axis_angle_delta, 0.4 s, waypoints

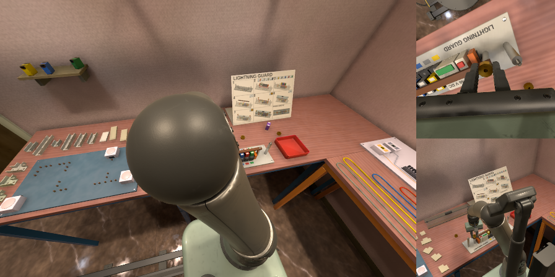R 374 56 89, 0 0 -100, 33 95 0, 23. Base. Head -12 49. Camera 9 134 632, 65 -13 -75, -20 -98 0

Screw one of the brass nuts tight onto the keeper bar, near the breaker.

position: 0.0 0.0 -0.1; rotation: 0.00 0.00 -1.00 50.0; gripper: 0.1
base: 0.0 0.0 0.1
head: 0.8 0.1
